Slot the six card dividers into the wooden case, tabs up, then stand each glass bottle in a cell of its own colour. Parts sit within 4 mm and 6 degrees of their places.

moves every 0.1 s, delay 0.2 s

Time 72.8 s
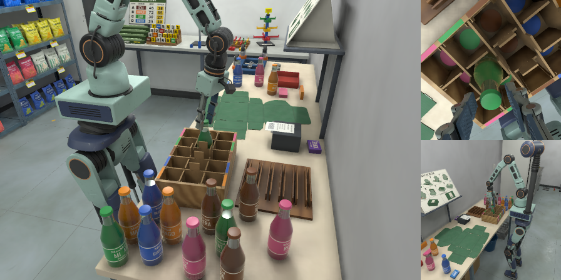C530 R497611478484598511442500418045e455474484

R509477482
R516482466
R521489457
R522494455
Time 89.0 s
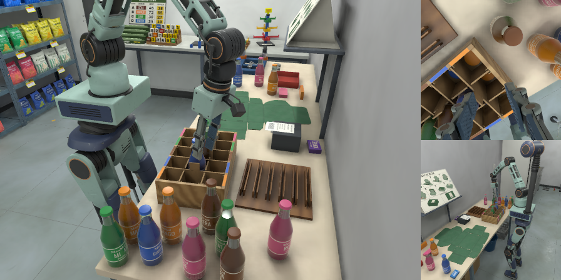C530 R497601416482598513442500418045e455482460

R508502468503500505500
R505504480
R503507490500500501500
R501505497
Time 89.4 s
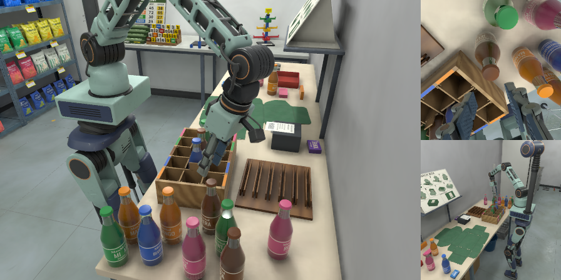C530 R501602400473594520442500418045e465498446

hold
hold
hold
R501508500
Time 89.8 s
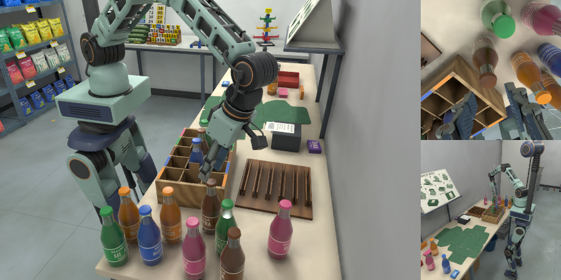C530 R502604399473594519442500418045e467502444

R501517500
R500522501
R500520500
R500515500
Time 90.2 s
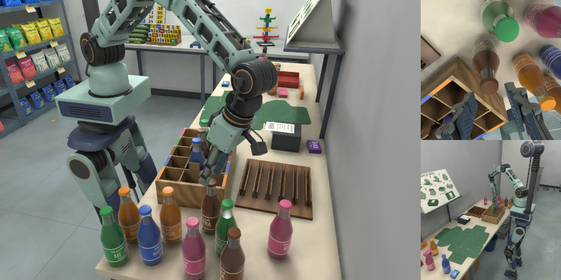C530 R502607399473594519442500418045e468503443

R500511500500500500469
R500505500
R500502500
hold
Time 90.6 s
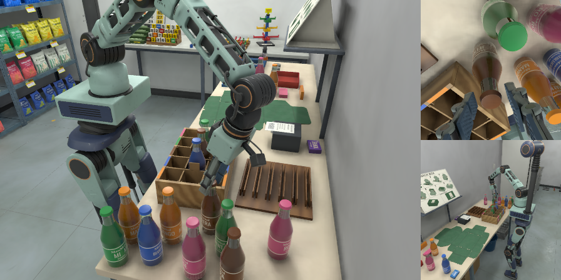C530 R502614399473594519442500418045e469506442

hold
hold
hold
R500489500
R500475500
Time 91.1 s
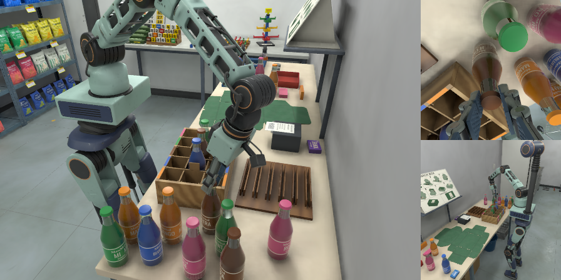C530 R502615399473594519442500418026e469506442

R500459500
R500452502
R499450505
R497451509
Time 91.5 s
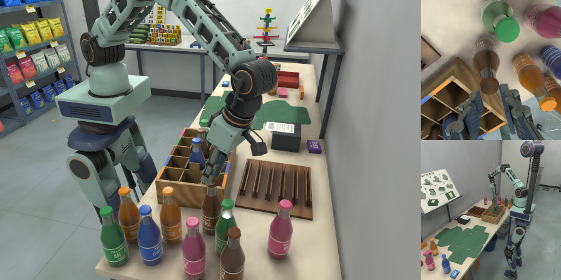C530 R502605399473594519442500418028e467502444

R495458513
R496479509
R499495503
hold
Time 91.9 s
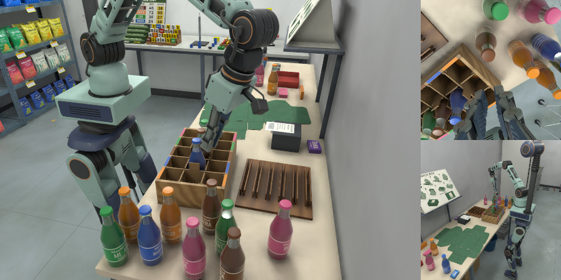C530 R500584402473594519442500418014e462492450

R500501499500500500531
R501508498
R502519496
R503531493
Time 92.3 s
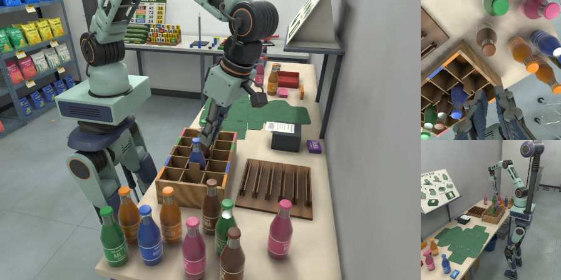C530 R500583403473594519443500418016e461491451

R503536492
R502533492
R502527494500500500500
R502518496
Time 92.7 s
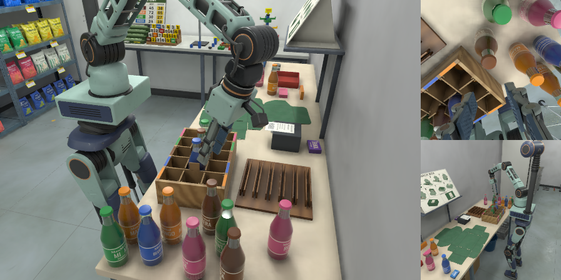C530 R501595401473594519442500418045e465497447

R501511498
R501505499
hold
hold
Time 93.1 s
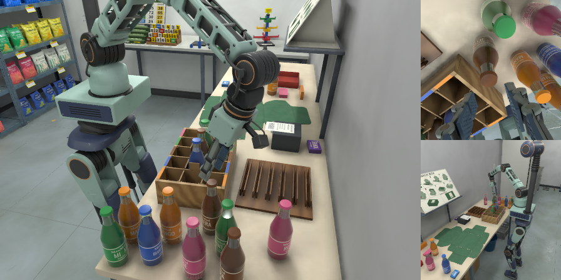C530 R502603398472594520442500418045e467502444

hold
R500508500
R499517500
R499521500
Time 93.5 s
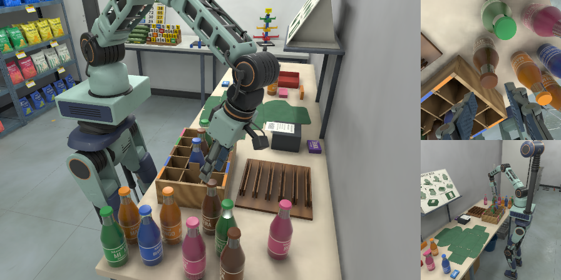C530 R502604398473594519442500418045e467502444

R500520499
R500516500
R500510500500500500469
R500505500
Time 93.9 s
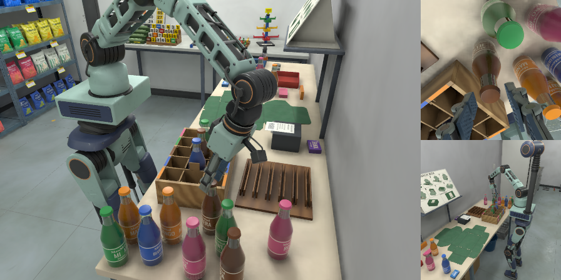C530 R502613398472594520442500418045e469506442

hold
R500501500
hold
hold
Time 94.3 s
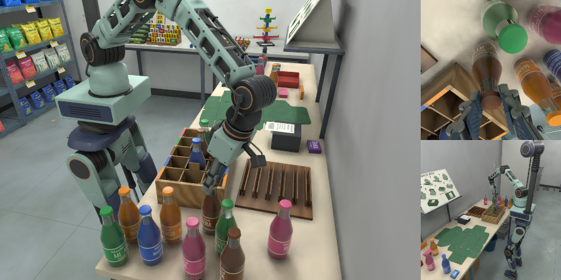C530 R502615398472594520442500418027e470507442

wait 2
R500488500
R500475500
R500460500
R500450501
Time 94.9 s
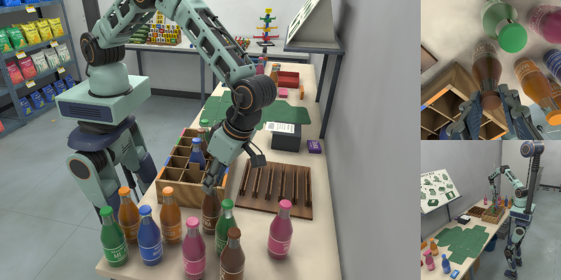C530 R502615398472594520442500418026e469506442

R499446504
R497449509
R494452516
R491456524
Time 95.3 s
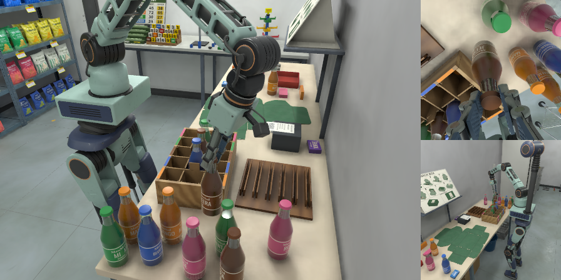C530 R502597399473594519442500418026e465498446

R488461532
R486468537
R485475541
R483480545
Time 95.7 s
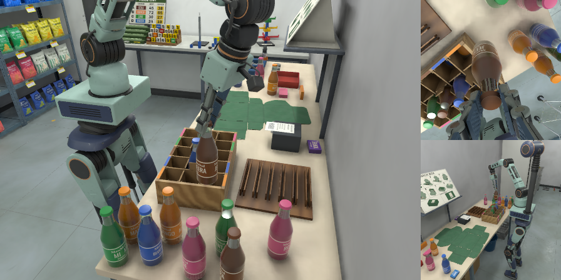C530 R498575409473594519443500418026e458485456

R482485547
R483487547
R483487547
R482488547
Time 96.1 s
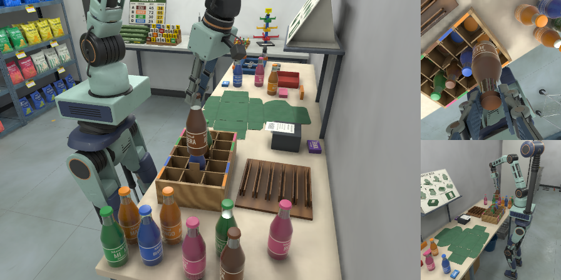C530 R491566428473594519443500418026e446473470

R482493547
R483500546
R486514540
R488527533
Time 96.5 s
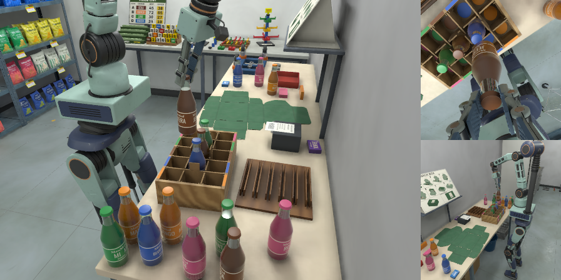C530 R483561449473594519443500418026e433467483

R493532520
R497531510
R499523504
R499514501
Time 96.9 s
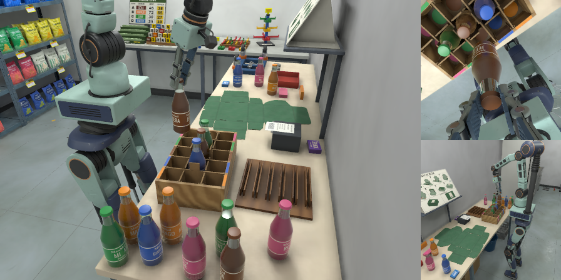C530 R478572464472594519443500418026e429465487

R500505500
hold
R500499500
hold
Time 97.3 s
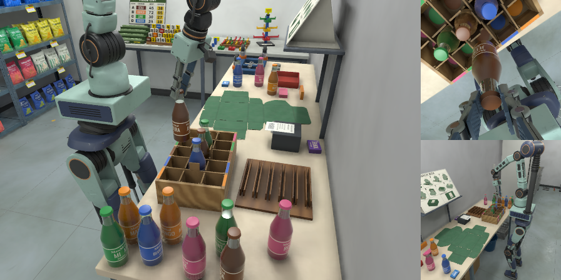C530 R478579465472594520442500418026e432466486

R500501500
R500509500
R500518500
R500522500
R501523500
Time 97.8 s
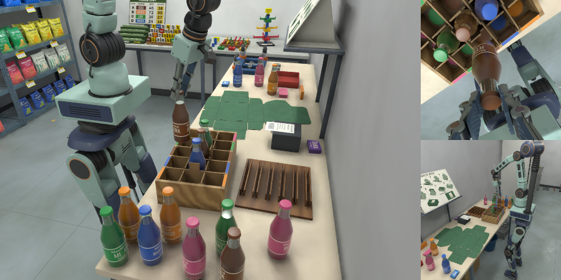C530 R478581465472594520442500418026e432466485

R500525500
R500526500
R500531500
R500536500
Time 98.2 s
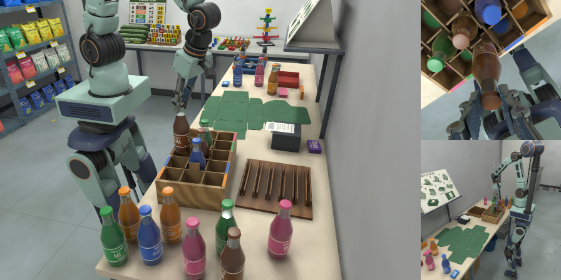C530 R478592465472594520442500418026e439468482

R500533500
R500526500
R500517500
R500511500
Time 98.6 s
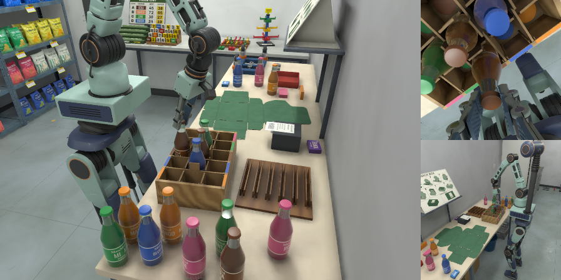C530 R478607465472594520442500418026e448472477

R500505500
hold
hold
R500502500500500500519
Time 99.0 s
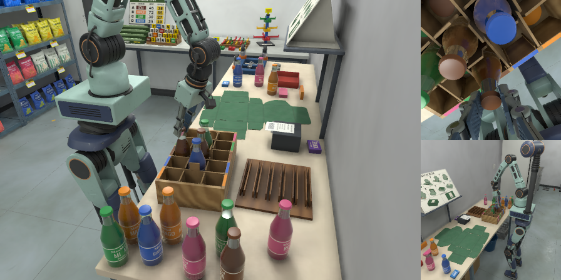C530 R478612465472594520442500418026e452475475

R500501500
hold
R500498500
R500497500
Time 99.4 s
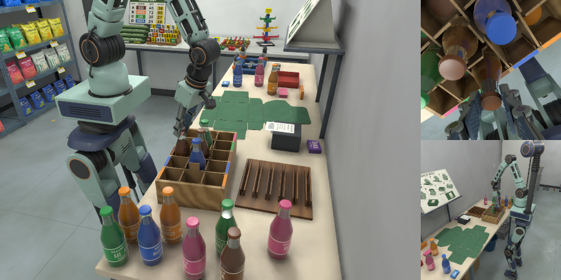C530 R478612465472594520442500418033e452475474

R500496500
R500487500
R500477497
R499474484499500499500
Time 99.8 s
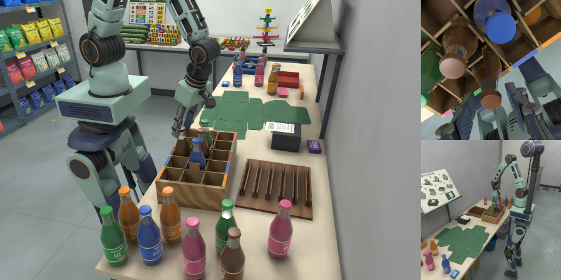C530 R478611465472594520442500418045e452474475

R499478469498500497500
R499488457497500495500
R498497451496500495500
R498502449496500495500
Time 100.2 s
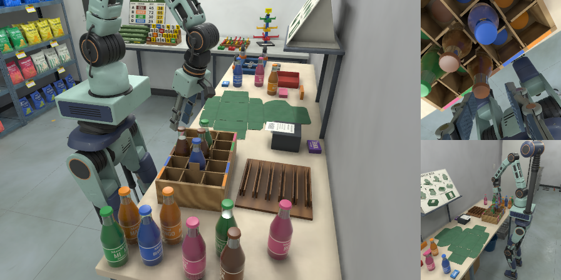C530 R478601458475595518442500418045e444471477

R499502448496500494500
R498501448495500494500
R498501449495500494500
R499501449495500494500
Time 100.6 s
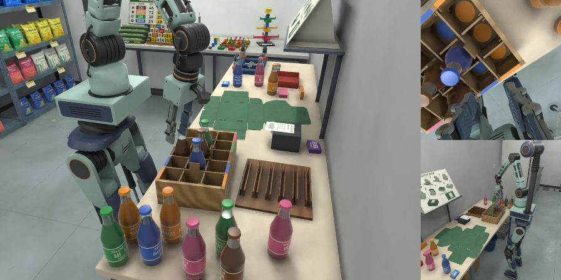C530 R477601436483598513442501418045e443472471

R498501449495500494500
R498501449495500494500
R498501451495499494500e495508478
R499501457496500495500
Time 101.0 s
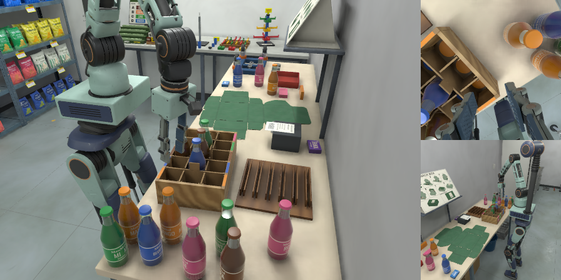C530 R476601415491599507442501418045e443475463

R499502466497500496500
R500505479497500497500
R500506490
R500504497
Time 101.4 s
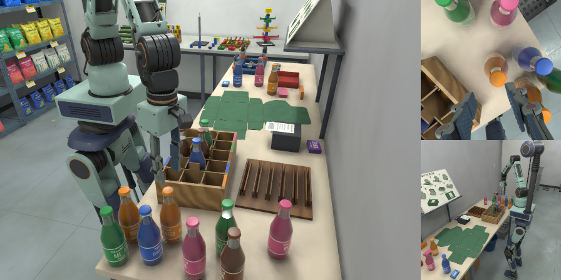C530 R475602394499600501443501418045e442478454

hold
hold
hold
R499509500
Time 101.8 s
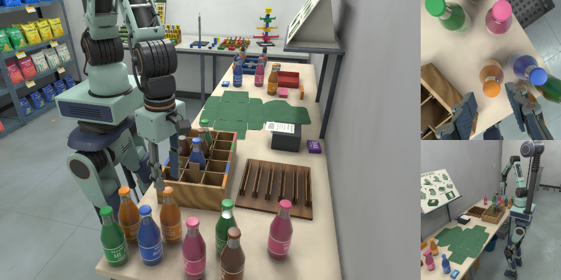C530 R475604391500600500443500418045e442480452

R499518500
R499522500
R500520500
R500515500
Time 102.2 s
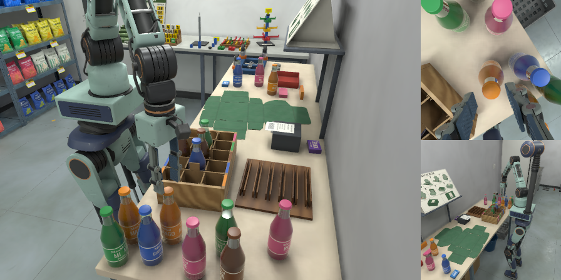C530 R474606391500600500443500418045e443481451

R500510499500500500468
R500506500
hold
hold
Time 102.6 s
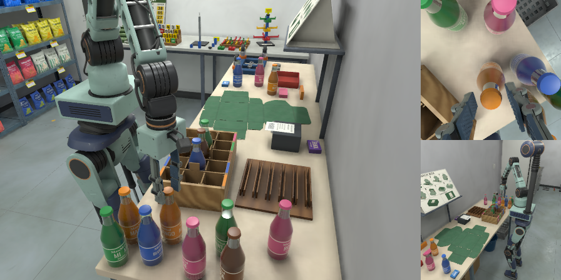C530 R474614391500600500443500418043e445484448

hold
R500486500
R500471500
R501456501
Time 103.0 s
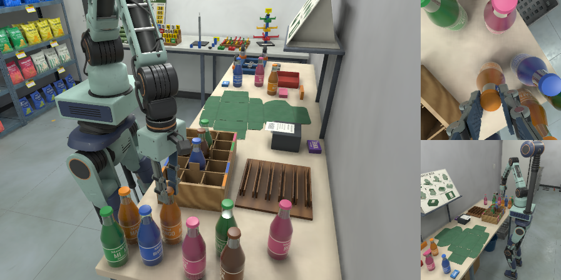C530 R474615391500600500443500418026e445484447

R502448505
R505447514
R507453526
R511464537
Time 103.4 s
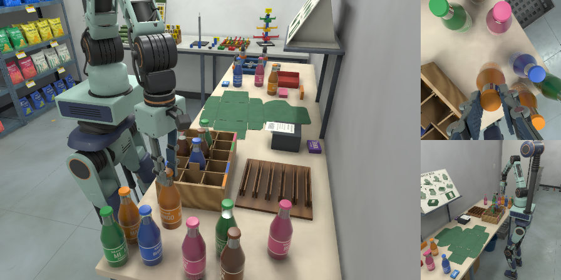C530 R475598392500600500443500418026e441477455

R514475545
R516484549
R516488551
R514491546
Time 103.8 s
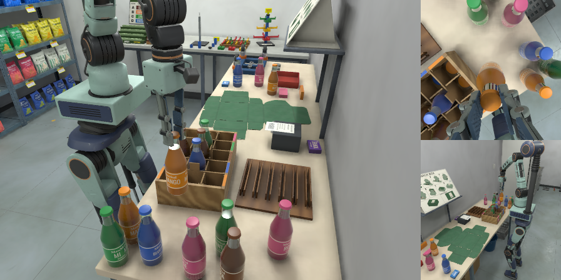C530 R480582407500600499443500418026e435470470

R512494538
R508500524
R504504512
R501503504
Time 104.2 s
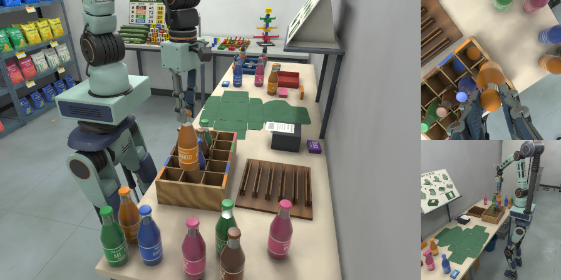C530 R486578427500600499443500418026e430466481

hold
hold
R500509500
R500519500
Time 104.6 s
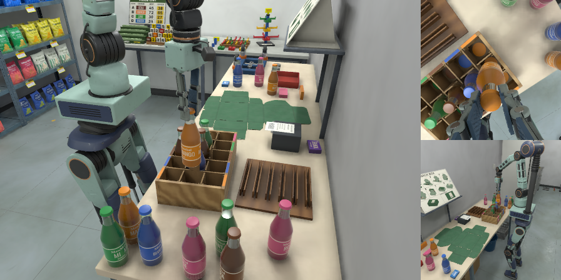C530 R487579430500600500443500418026e430466481

R500524500500500501500
R500523499
R500524500
R500526500
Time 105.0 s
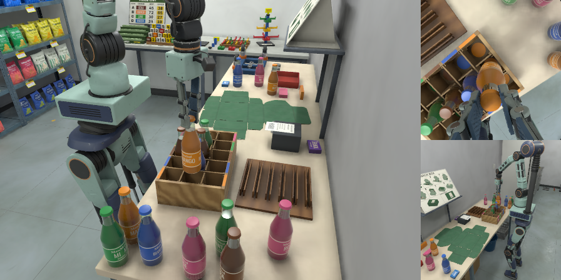C530 R487586430500600500443500418026e433467479

R500531500
R500536500
R500533500
R499526501
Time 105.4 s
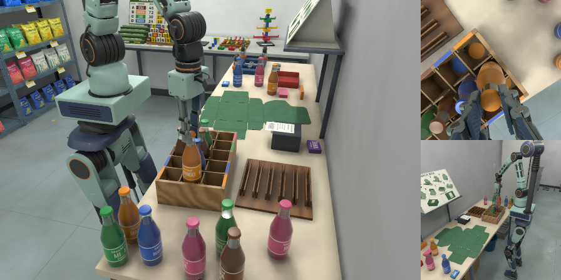C530 R487599430500600500443500418026e439470474

R499518501
R500511500
hold
R500502500
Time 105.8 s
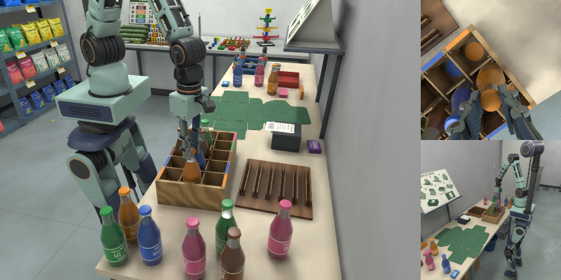C530 R487611430499600500443500418026e446474468

hold
hold
R500502501500500500519
hold
R500500500
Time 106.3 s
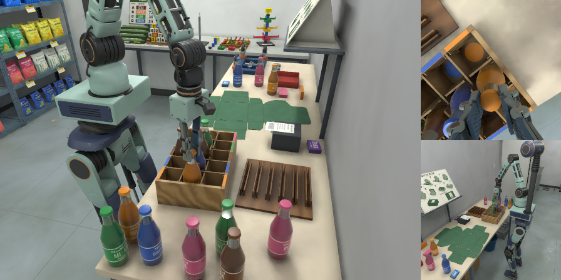C530 R487612430500600500443500418026e446474467

hold
R500497500
R500496500
R500485500
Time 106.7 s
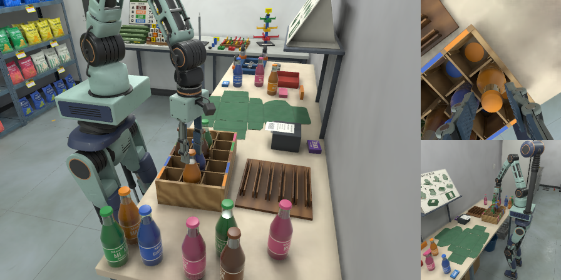C530 R487612430500600500443500418045e446474467

R497474497
R487468488501500502500
R476469477503500504500
R468482467504500504500
